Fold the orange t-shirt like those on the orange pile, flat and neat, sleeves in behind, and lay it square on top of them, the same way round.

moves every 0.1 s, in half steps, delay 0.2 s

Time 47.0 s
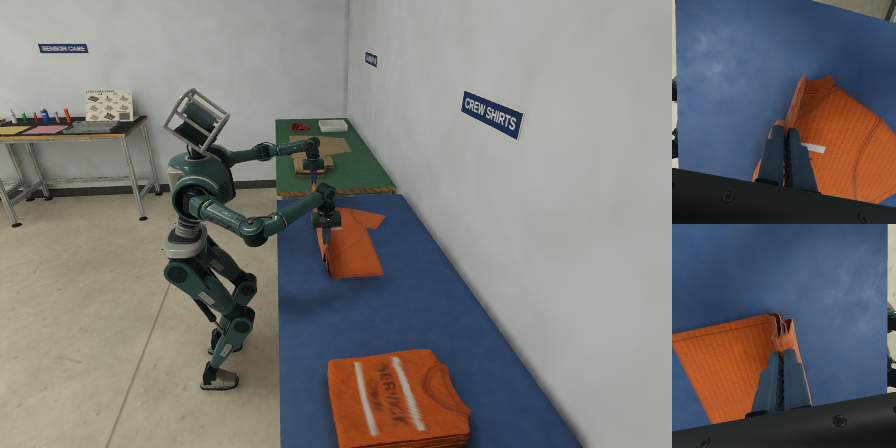C528 R492697581501600500401501486003e431662542 L472697735501600500599499513004e403663760

R477550496 L476550497
R477550496 L476550497
R477548496 L477548498
R473542497500500497500 L474542496500500497500
R469534496501500493500 L469534496501500493500
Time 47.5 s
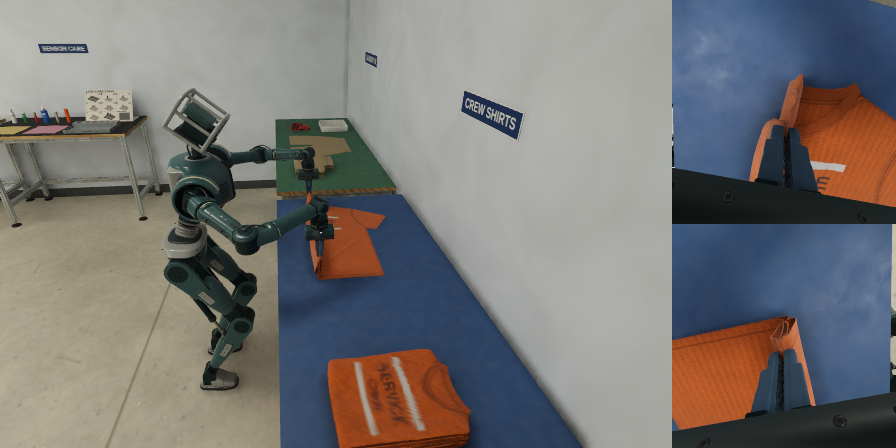C528 R486710580500600500401500486003e426667536 L465711734501600500599499514004e397668764

R466522493502500489500 L464522495504500487500
R463514494503500484500 L463514496503500484500
R460510494503500481500 L461510495502500483500
R461510495503500481500 L461510495502500483500
R464518495503500479500 L464518495503500479500
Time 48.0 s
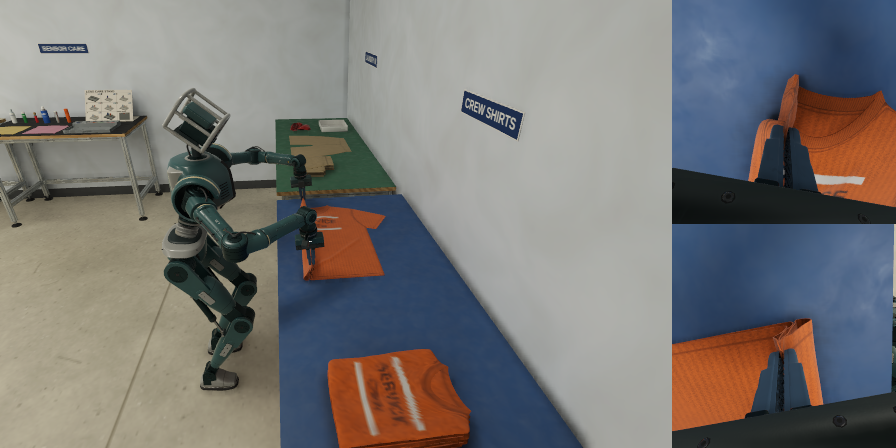C528 R477719579509600501401509486003e416670528 L457719733510600502599490513004e386670770

R469526496504500474500 L469526496504500474500
R470528495504500471500 L469528496504502471500
R470528495504500471500 L470528495504502471500
R473526497504500474500 L471526496503500473500
R476524497504500474500 L476524497503500476500
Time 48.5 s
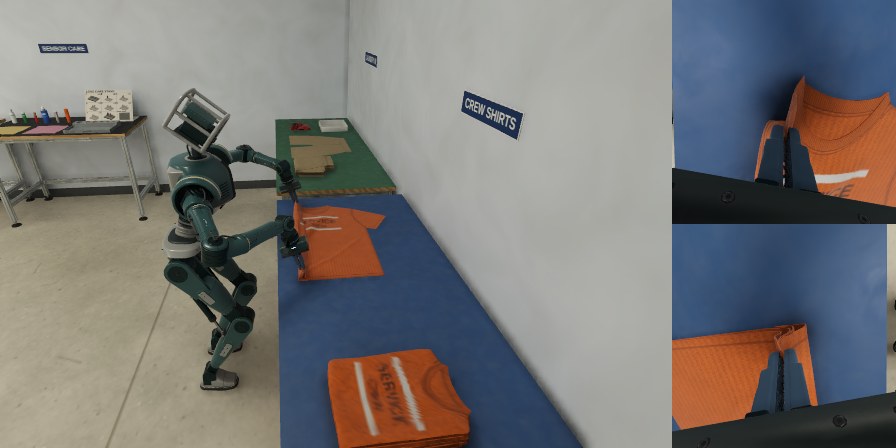C528 R468724578531595504406531487003e402667519 L448724732531595505594469513004e371669775

R477522496504500474500 L479522497503500476500
R476520497503500476500 L477522496503500476500
R473516497503500481500 L474514496503500479500
R474510496502500486500 L473508497503502484500
R474506496502500489500 L474506496502502489500
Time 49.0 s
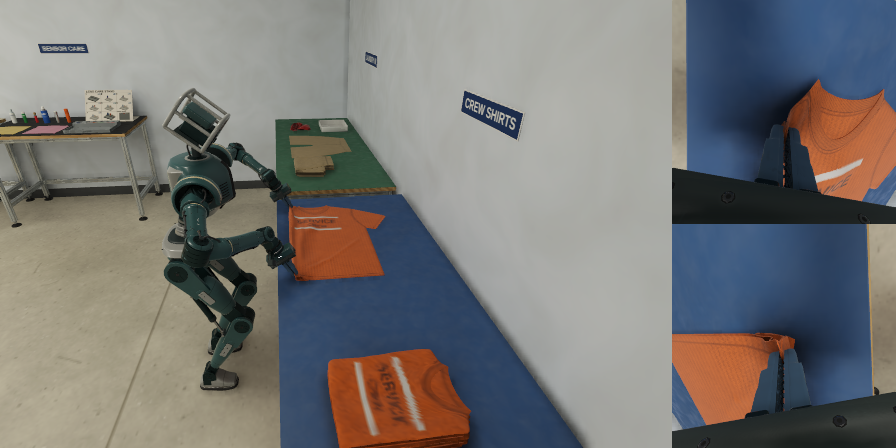C528 R461730577552585507416553489003e391664514 L441731731552585507584447512004e359667778

R476504497502500489500 L476506497501500490500
R484504497 L483504498
hold
hold
hold
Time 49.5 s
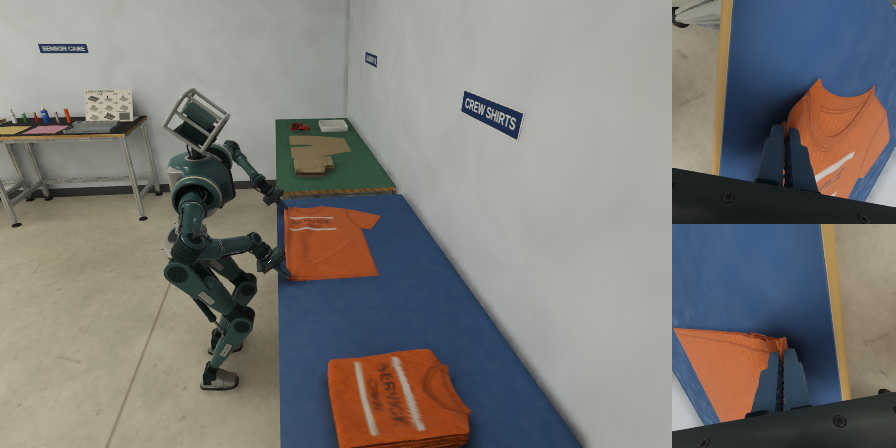C528 R455732576561579508422562490003e386660512 L435733730561579508578439510004e353664778

hold
hold
R504498501500500500514 L504498501501500499514
R507494501500500500519 L507496501501500499518
R507494501 L507494501
R506494503 L507494501
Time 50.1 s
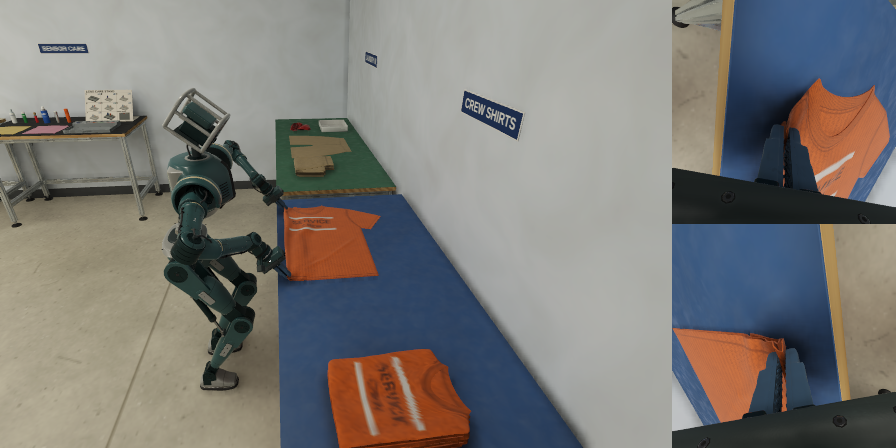C528 R455732576561579508422561490010e386661512 L435732730561579508578439510004e353664778

hold
R500498500 L500498500499500501500
R494492497499500504500 L493490499497500506500
R489482498499500510500 L489482498499500510500
R486476498498500514500 L486478498499500513500
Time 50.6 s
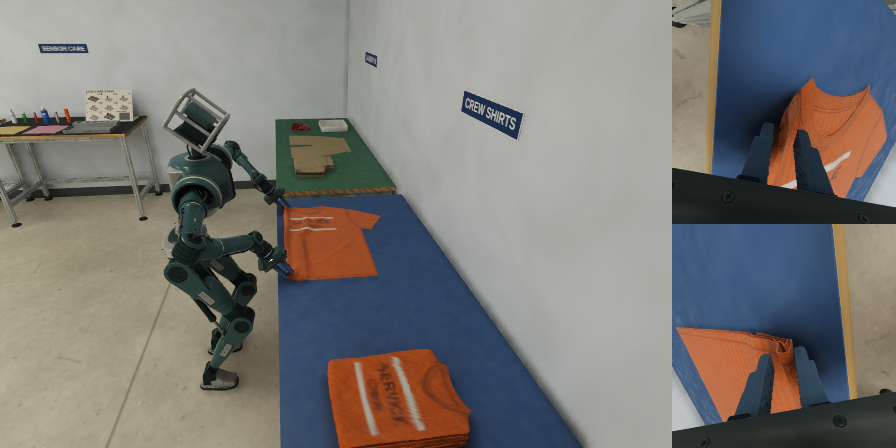C528 R457731576561579508422561490022e386661512 L436731730561579508578439510022e354664778

R486476498498500514500 L486476498498500514500
R484478497498500514500 L486476498498500514500
R487476499498500514505 L489476498498500514506
R500474500497500516500 L499474499498498517500
R513470501497500519506 L511472502498498520508
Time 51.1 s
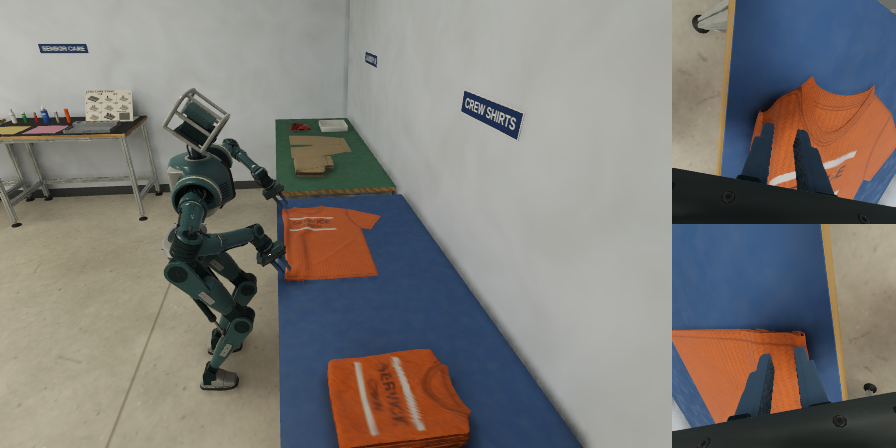C528 R453725576551585507415552489022e385658512 L433726730552585507585448511022e353661779

R519470503497500521500 L519470503497500521500
R521470503497500521505 L521470503495500520505
R540480506497500521500 L540480506497500519500
R561492509497500519505 L561492509498500520504
R573500512497500519500 L573498509498500520500
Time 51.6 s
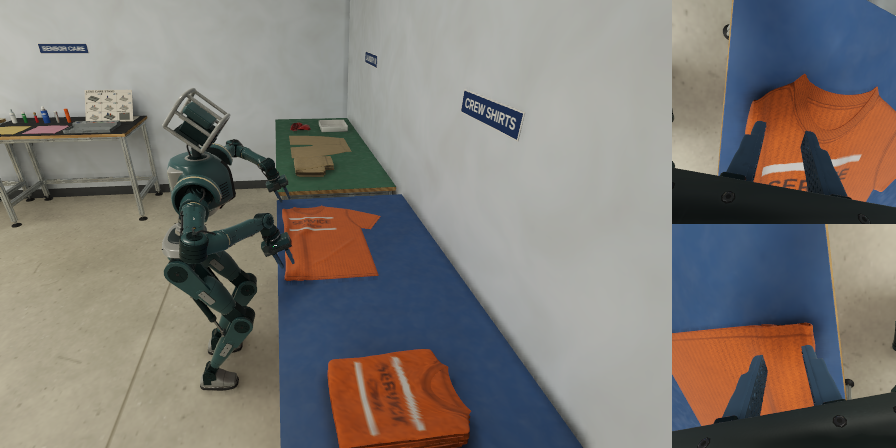C528 R455718576536593505408536487038e391661514 L435718730536593505592464513038e360663778

R573500509497500519504 L573498509497500519505
R570498509498500517500 L571498510498500517500
R571498510497500516505 L570498512498500517504
R571498510495500517500 L571498510498500517500
R571498510497500519504 L573498512498500517505
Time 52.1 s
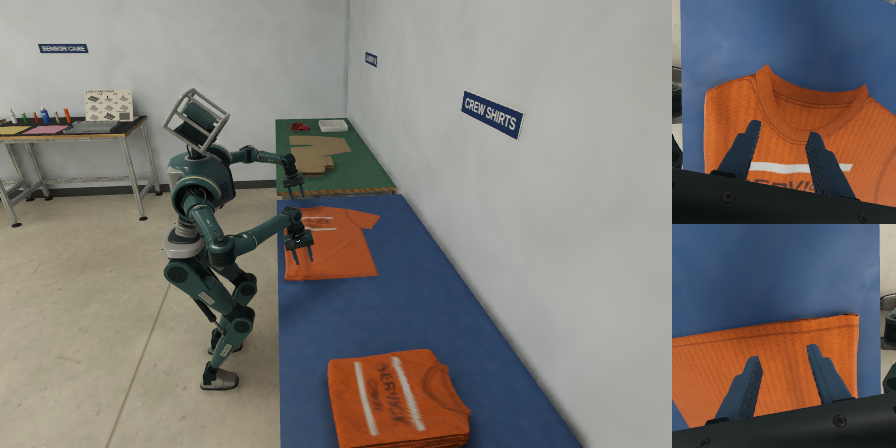C528 R473716579518598503403518487047e410670524 L453716732518598503597482513047e380671772

R571498510497500519500 L573498512498498517500
R567498509497502516500 L566498511498498517500
R541498505 L540498506499500510500
R514500499499500501500
L500500503
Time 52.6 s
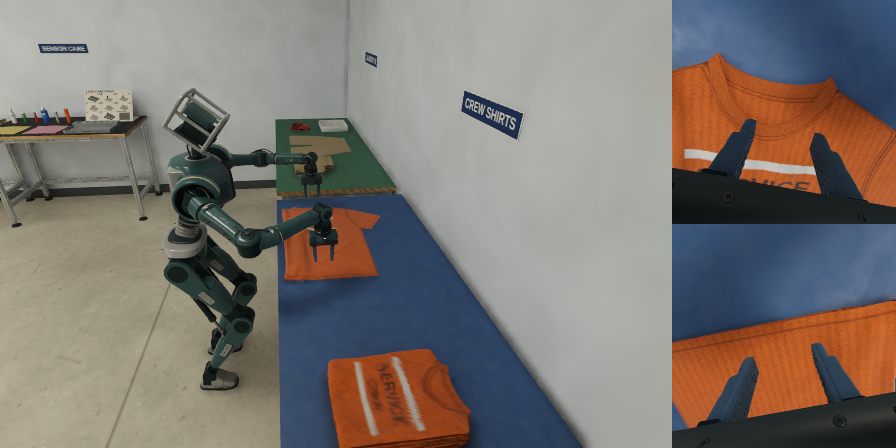C528 R492716581501600501401501486056e429672541 L472716735501600500599499514056e401671760

hold
hold
R500500500
hold
L499500499
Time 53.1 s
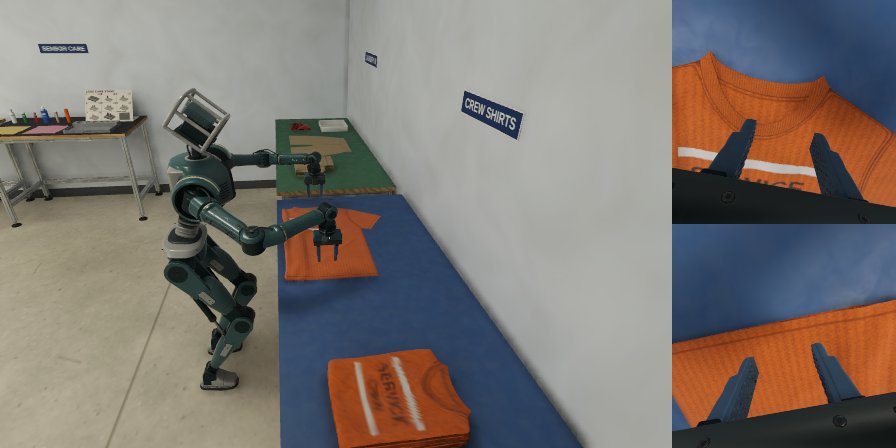C528 R494715581500600500401500486056e430671543 L474716735500600500599500513056e403671759

L497500500
hold
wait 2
B504500500
B516500500
B532500500
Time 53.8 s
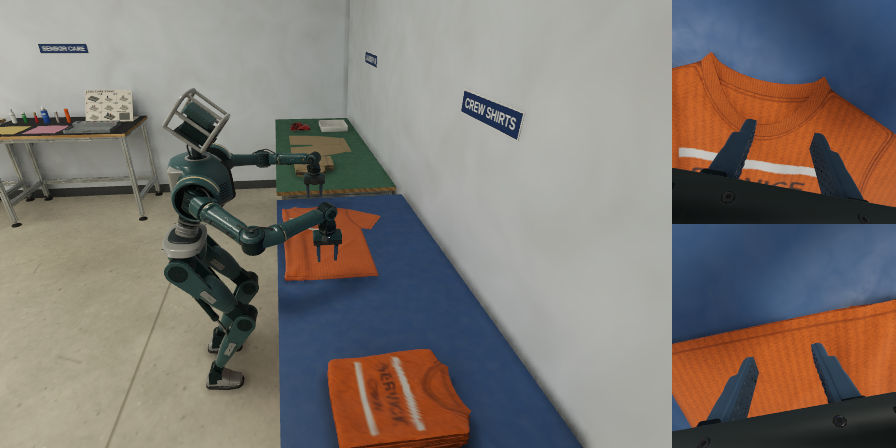C528 R494715581500600500401500486056e430671543 L473716735500600500599500513056e402671759

B546500499
B551500499
B548500500
B537500500
B521500500
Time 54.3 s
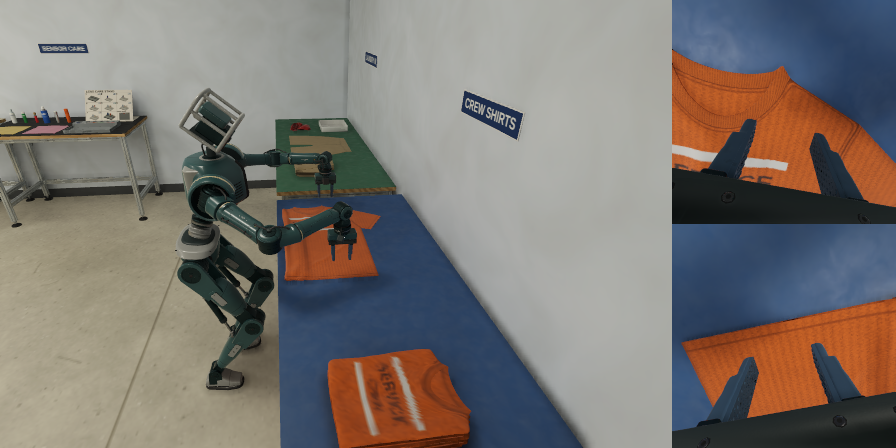C528 R511716583500600500401500487056e447671545 L491716737500600500599500513056e420671762

hold
hold
hold
hold
hold
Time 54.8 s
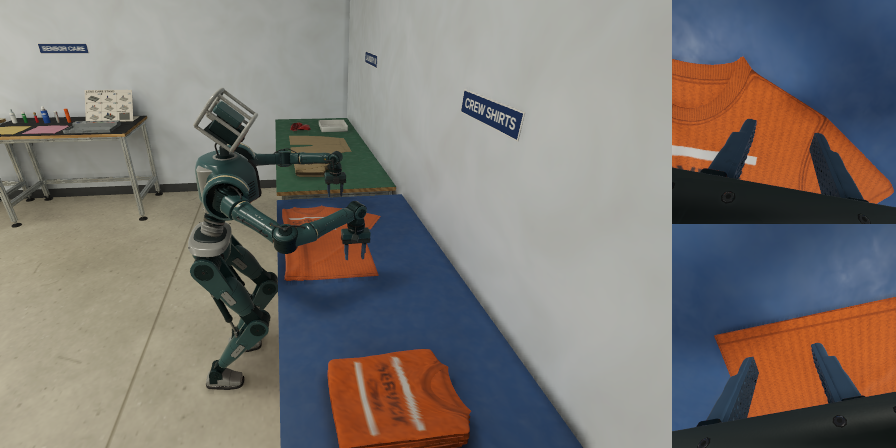C528 R521715585500600500401500487056e458671547 L501716739500600500599500513056e430671763

hold
R499522501 L499522499
R497546503 L496546499
R497556503 L496556499
R499554504 L496554499
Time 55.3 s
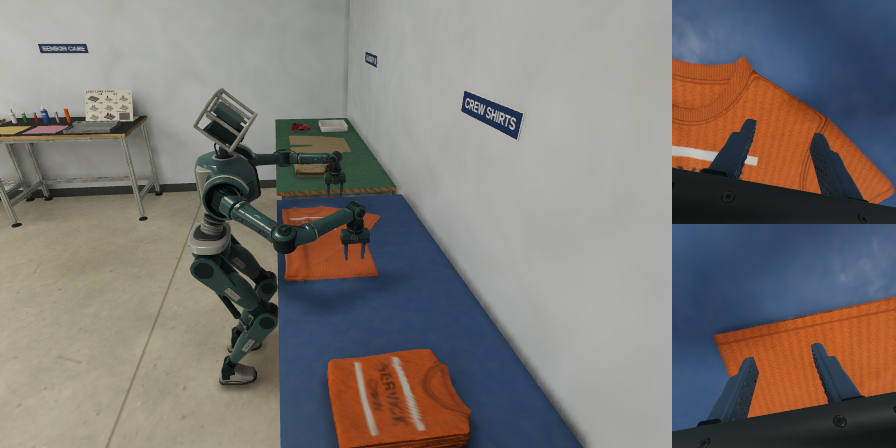C528 R521717585500600500401500487056e457672547 L501717739500600500599500513056e430672763

R497554503 L496554496
R497552503 L497552497
R499536501 L499536499
R500520500 L497520500
R501510499 L500510500
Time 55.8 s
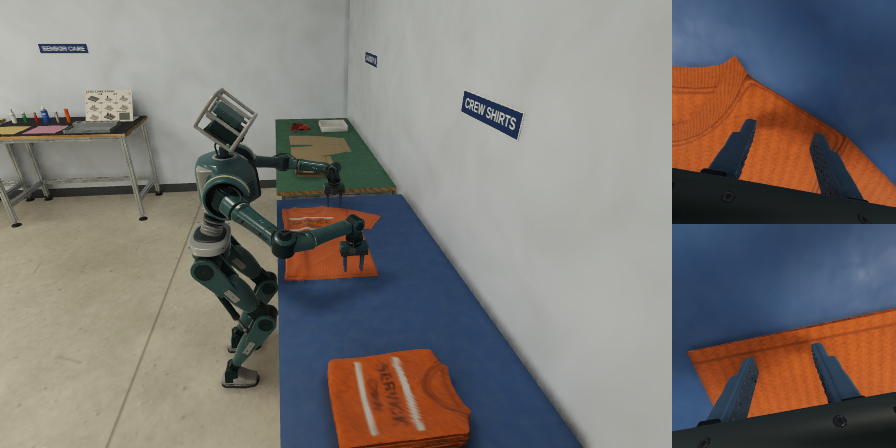C528 R521732586500600500401500487056e456677547 L500732738500600500599500513056e428677762

R500510500 L500510500
R500510500 L500510500
R500510500 L499510501
hold
L500506500
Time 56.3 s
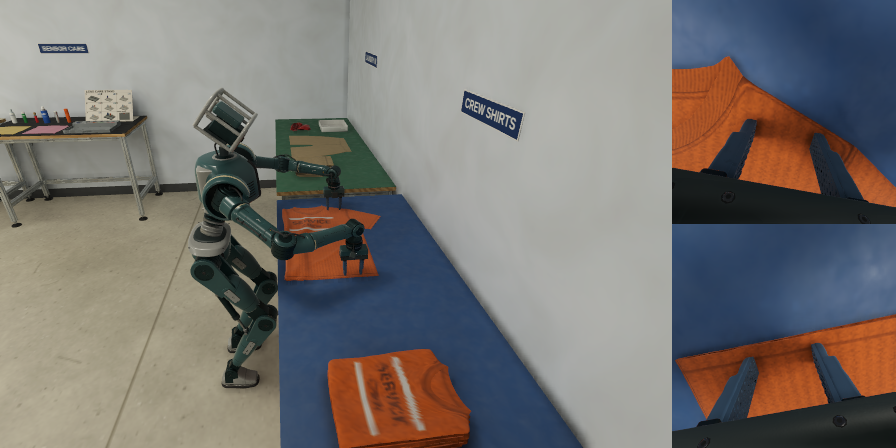C528 R521735586500600500401500487056e456679548 L500736738500600500599500513056e428679762

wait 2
R497506500500500500495 L497506500500500500494
R494506500500500500490 L494506500500500500490
R493506499 L493506499
R493506499499500501492 L494506500500500500492
R493506499 L493506499
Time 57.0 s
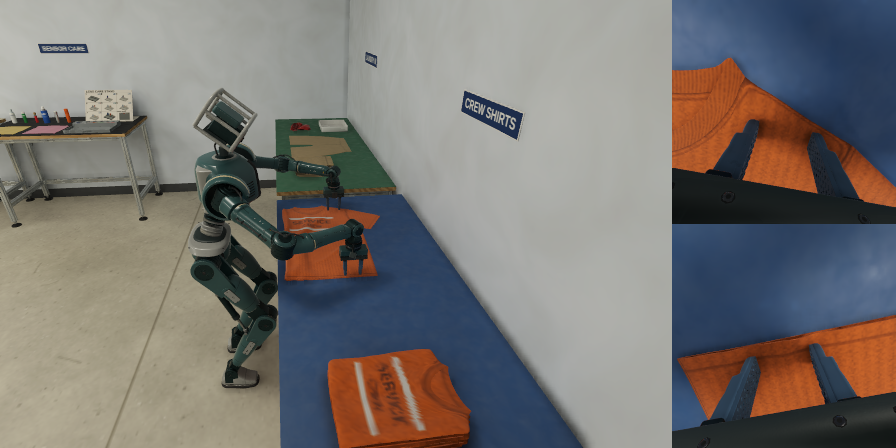C528 R520735586501600500401501487047e456679548 L499736738500600500599500513047e428679762

R493506499500500500495 L493506499500500500495
R493506499 L493506499
R493506499500500503495 L494506500501500501495
R491506498 L493506499
R493506499500500500494 L493506499500500500495
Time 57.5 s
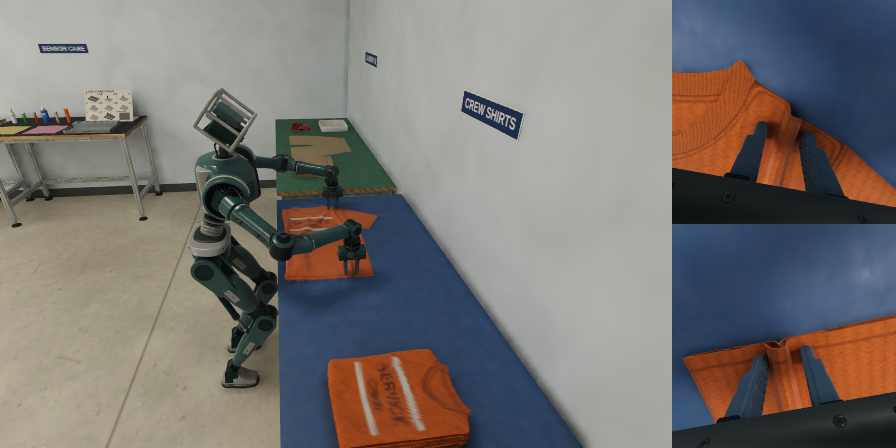C528 R519735586501600500401501487034e455679546 L498736738501600500599499513034e426679763

R491506498 L492506500
R493506499500500500495 L492506500499500501494
R493506499 L493506499
R493506499499500501494 L494506500501500501495
R491506498 L493506499
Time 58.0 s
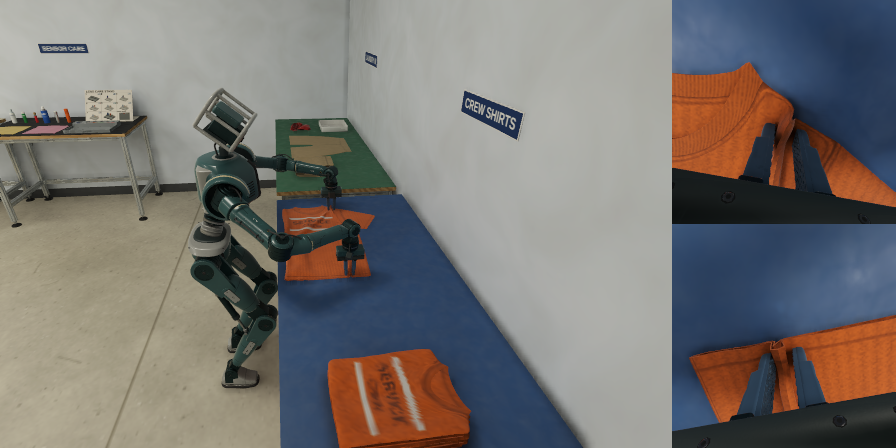C528 R517735586501600500401501487019e454679545 L496736738500600500599500513018e425679764

R493506499500500503496 L493506499500500500496
R491506498 L492506500
R491506498500500500497 L493506499500500500497
R491506498 L493506499
L493506499
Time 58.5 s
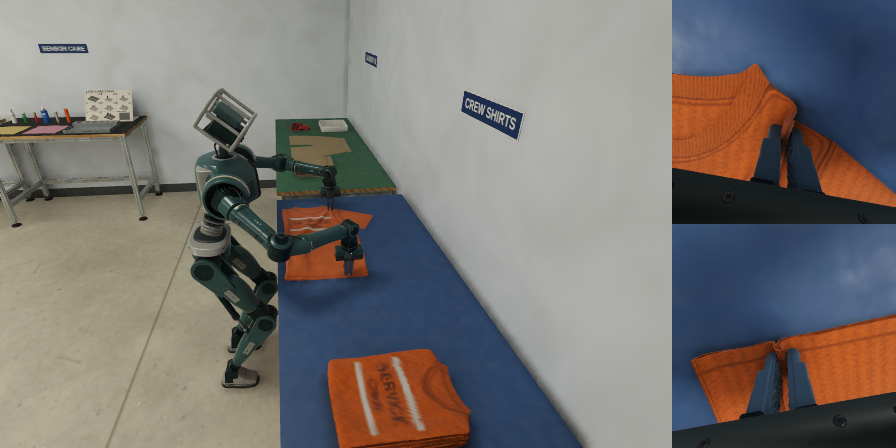C528 R516735585500600500401500487009e453679544 L495736737501600500599499513008e424679765

R496506499
hold
L497506500500500503508
L497506500500500503490
hold
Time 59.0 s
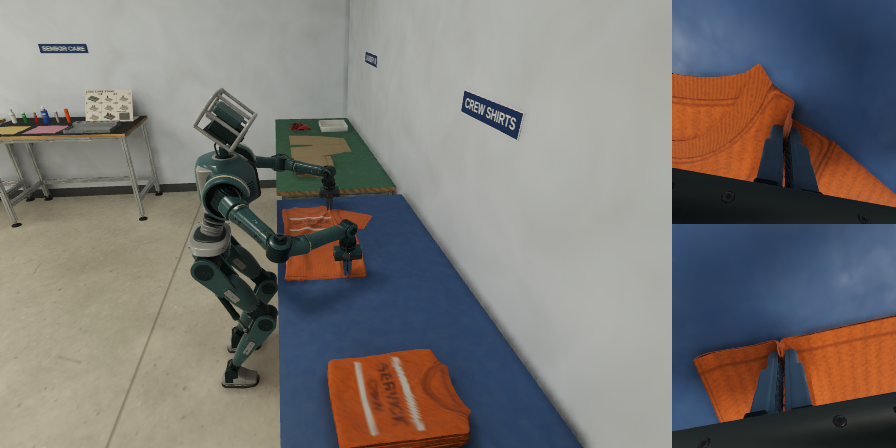C528 R515735585501600500401501487004e452679543 L494736737501600500599499513004e423679765

hold
hold
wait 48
R496496499 L496494502
R493484496 L493482502
R493474496 L494472500500498500500
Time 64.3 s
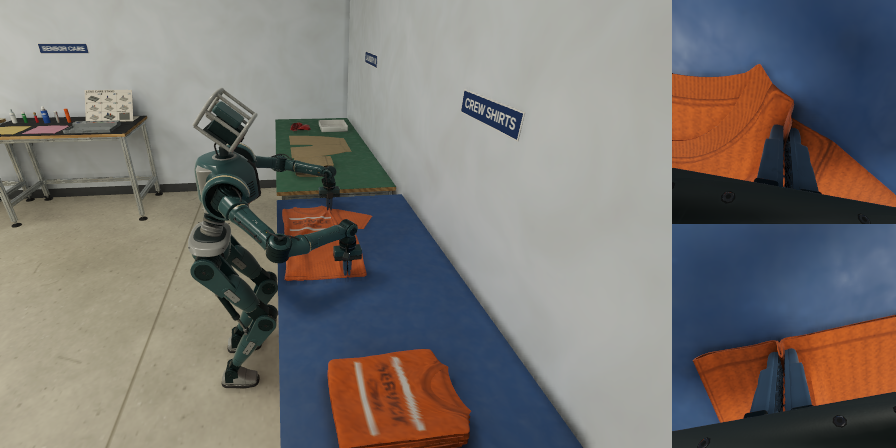C528 R515735585501600500401501487004e452679543 L494736737500600500599500513004e423679765

R493468496 L493468499
R487460496 L487460499
R479452497 L479452500
R473448497 L474446499
R471446496 L474446496
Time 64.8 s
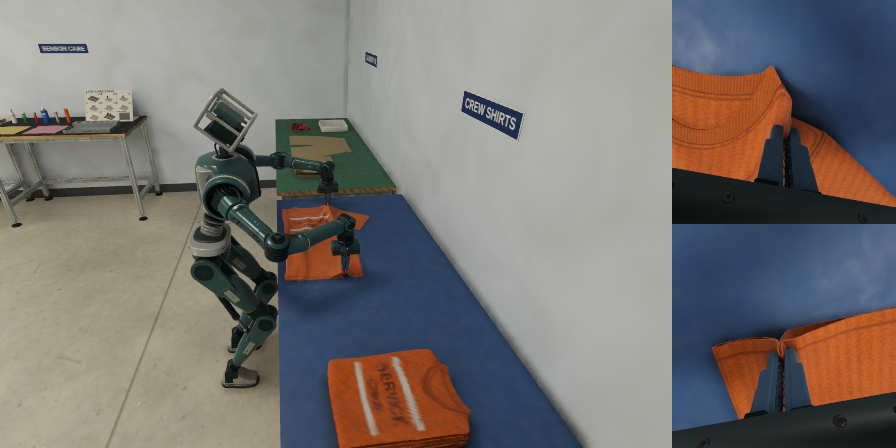C528 R512729584500600500401500487004e451676541 L491729737500600500599500514004e422676767

R473446494 L474446496
R471446496 L471448496
R466446493500500503500 L466446496
R457446494 L457446494500502503500
R453448493499500504500 L453446493499502504500
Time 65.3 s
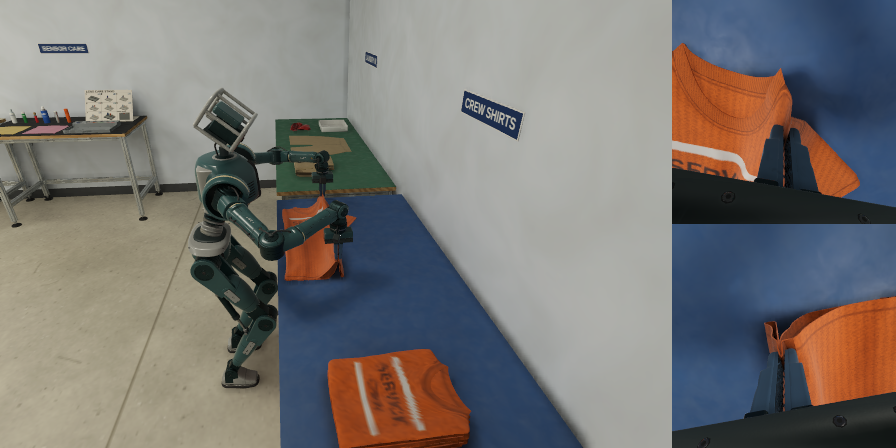C528 R505714583501600500401501486004e448671536 L484714736500600500599500514004e418671771

R454446494499500504500 L454446494499500504500
R454446494499500504500e485468481 L454446494499500504500e480468514
R453446493499500504500e482464481 L453448493499500504500e481456515
R449450492e479468481 L449450492e471458517
R446454492500500506500e473470479 L446454492499500504500e474468514
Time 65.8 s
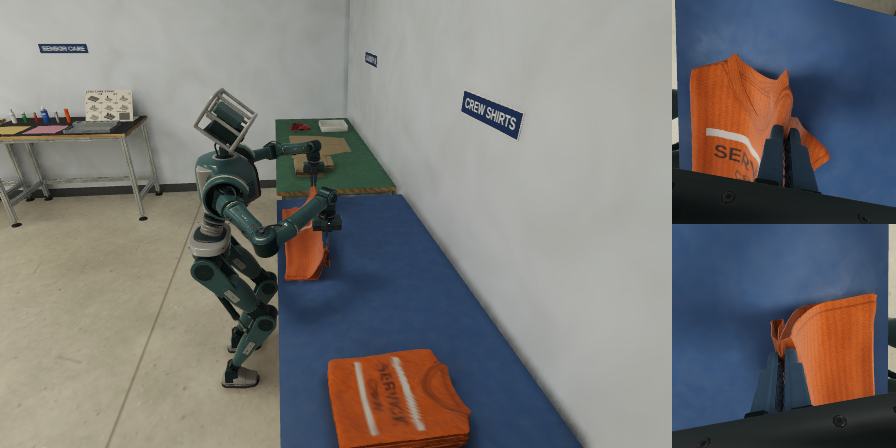C528 R491698582498600499401498486004e443665530 L471698735497600500599503513004e412665775

R443454492e473472479 L443454492e471480512
R443454492e473478482 L440456492499500504500e474484509
R440454492499500504500 L441454490499500504500e472476510
R443458492e487486494 L443456492499500504500e472474507
R450466493499500504500e478490488 L449466492e473482506
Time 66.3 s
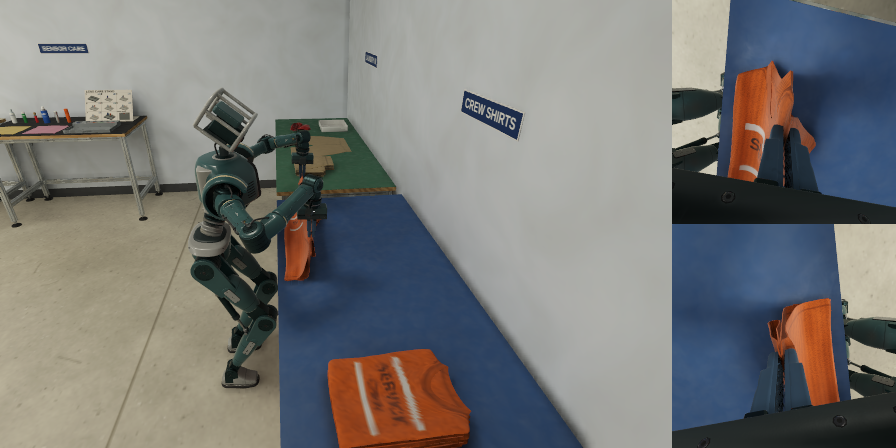C528 R476686579495600499401495486004e436657525 L456686733495600499599505513004e405657779

R456476493 L454476494499500504500e480492504
R457480494500502503500 L457480494e482492502
R457482494 L457482494e478494504
R457480494500500503500e472482489 L457480494e479492503
R460482494e472480489 L461482495500500503500e480492501
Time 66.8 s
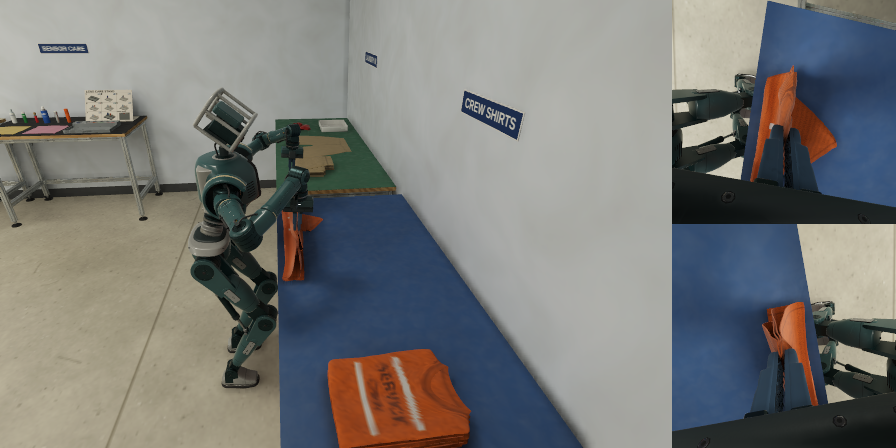C528 R463678578493600499401493487004e430654521 L443678731492600499599508513004e398653781

R476488497e481486494 L476490497e487492502
hold
L500498500
hold
hold
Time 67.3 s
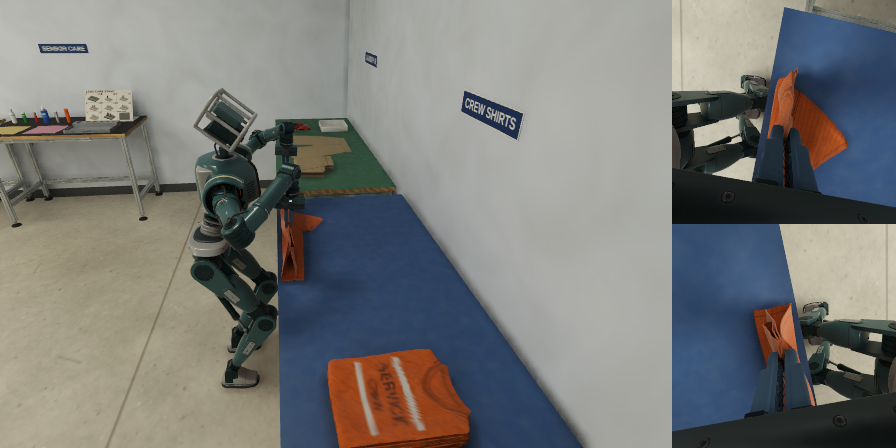C528 R456675577492600499401492487004e425650519 L436675730491600499599509513004e394651781

hold
hold
hold
hold
hold
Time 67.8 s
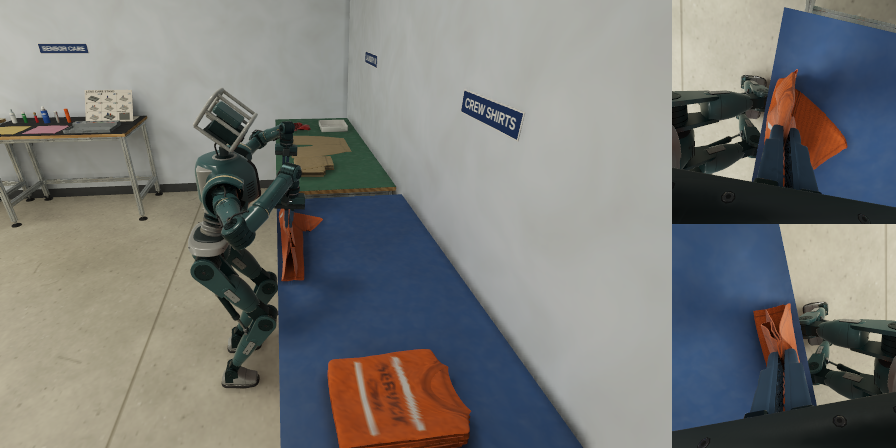C528 R457675577492600499401492487004e425650519 L436675730491600499599509513004e394651781

hold
hold
hold
hold
hold
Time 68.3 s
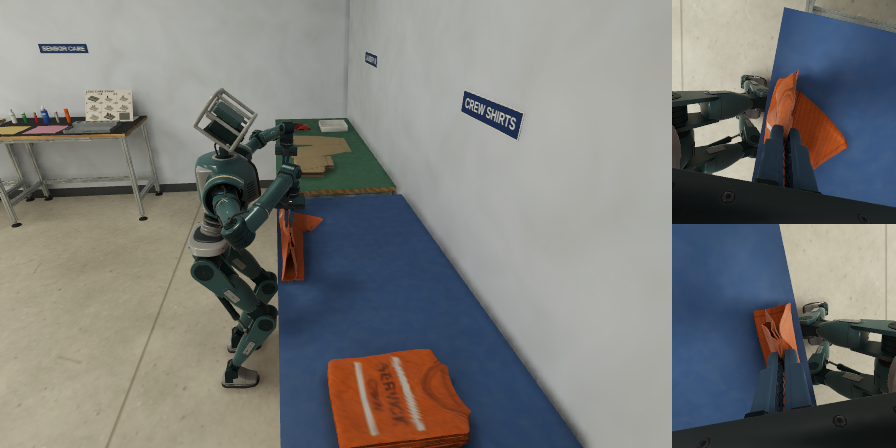C528 R457675577492600499401492487004e425650519 L436675730491600499599509513004e394651781

hold
hold
hold
hold
hold
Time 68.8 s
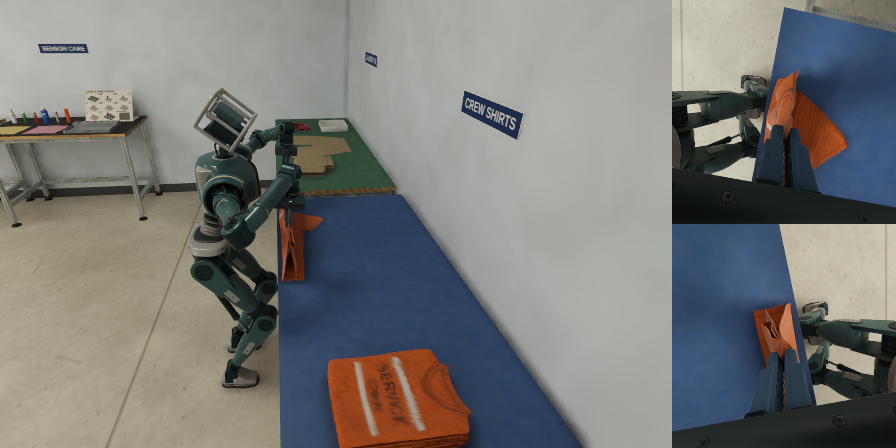C528 R457675577492600499401492487004e425650519 L436675730491600499599509513004e394651781

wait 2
R503504500 L504504501
R520520502500500497500 L521520503501500496500
R541536505501500493500 L541536505501500493500
R559540510502500489500 L560540508501500490500
R566538511502500486500 L566538511502500486500
R563538508501500487500 L561538509502500486500
R551536506501500490500 L551536508502500489500
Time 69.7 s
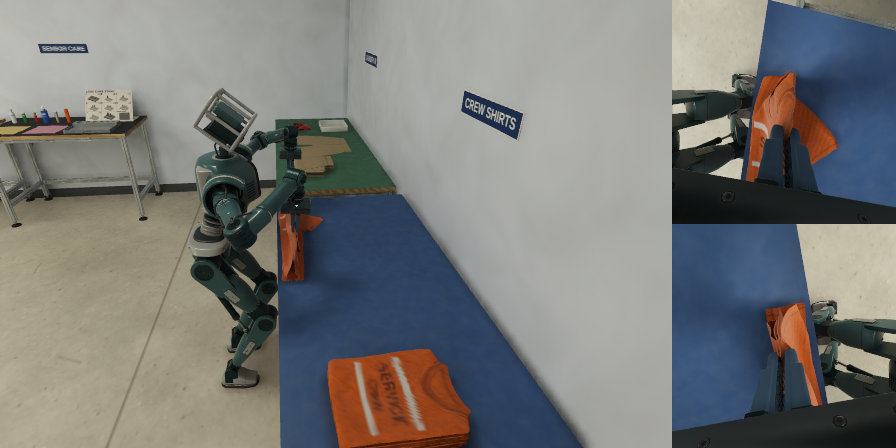C528 R464681578496600499401496487004e427652520 L444681731495600499599505513004e396653781

R531522504501500493500 L530522505501500493500
hold
R500500500 L500500500
hold
hold
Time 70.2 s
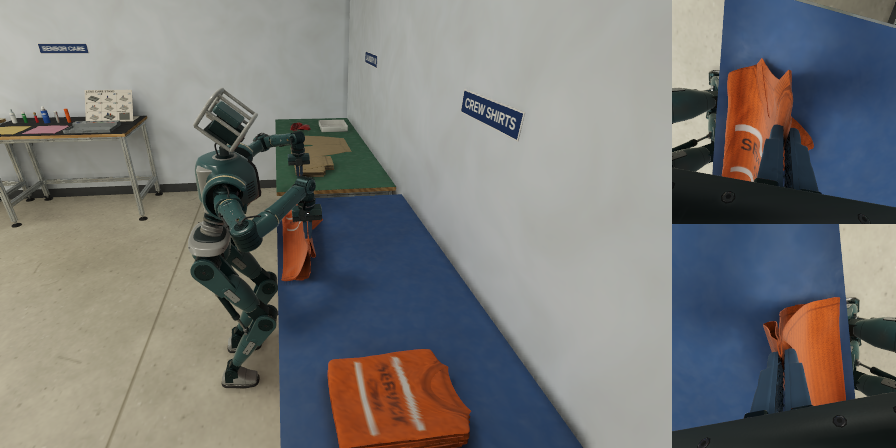C528 R475688579503600500401503487004e430654521 L454688733503600500599497513004e399655781

hold
hold
hold
hold
hold
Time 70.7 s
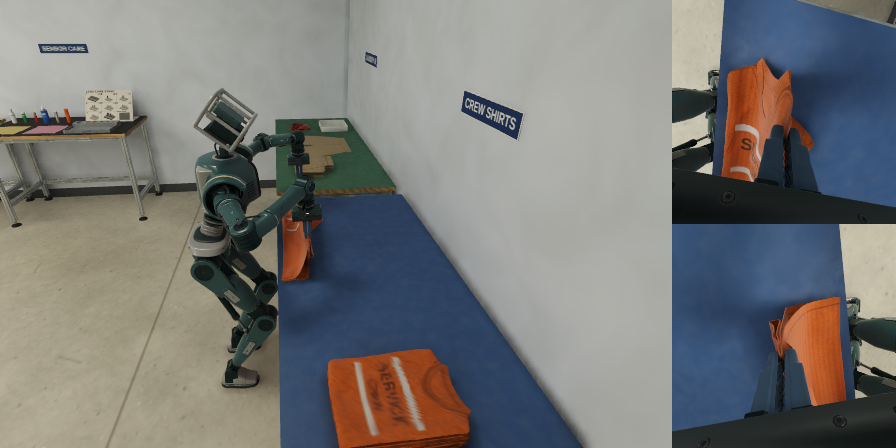C528 R475688579504600500401504487004e430654521 L454688732503600500599497513004e399655781

hold
hold
hold
hold
hold
